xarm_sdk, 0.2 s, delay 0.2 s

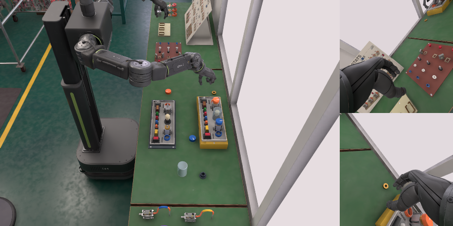R 640 -164 101, -1 0 -100, 96 28 -1, 38, tips 13 14 105, 20 65 105, 6 64 106, -8 33 55, -18 33 50. L 393 359 191, 0 0 -100, -97 26 0, 36, tips 13 -15 105, 20 -64 106, 6 -64 105, -9 -34 55, -18 -33 50. Base. Camera 448 -1297 1090, 0 68 -74, 100 0 1
right.set_servo_cartesian([639.8, -164.1, 101.1, -179.3, -0.3, 106.4])
right.set_gripper_position(402)
right.move_thumb(12.6, 13.8, 104.6)
right.move_index(19.7, 64.5, 105.3)
right.move_middle(5.6, 64.4, 105.7)
right.move_ring(-8.0, 33.5, 55.3)
right.move_little(-17.8, 32.8, 49.8)
left.set_servo_cartesian([393.3, 359.1, 190.7, 180.0, 0.0, -105.0])
left.set_gripper_position(383)
left.move_thumb(12.9, -14.8, 104.6)
left.move_index(19.7, -63.9, 105.7)
left.move_middle(5.7, -63.7, 104.9)
left.move_ring(-8.6, -34.0, 55.2)
left.move_little(-18.0, -33.0, 50.0)
base.move(0.0, 0.0, 0.0)

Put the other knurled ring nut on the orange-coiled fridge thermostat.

right.set_servo_cartesian([698.6, -139.7, 51.8, -180.2, 0.1, 109.4])
right.set_gripper_position(403)
right.move_thumb(13.0, 14.3, 104.6)
right.move_little(-17.6, 32.9, 49.8)
left.set_servo_cartesian([393.3, 359.5, 190.4, 180.0, -0.1, -105.0])
left.set_gripper_position(386)
left.move_thumb(12.2, -14.2, 104.6)
left.move_ring(-8.6, -34.3, 55.2)
left.move_little(-17.8, -33.1, 50.1)
base.move(0.0, -0.2, 0.0)
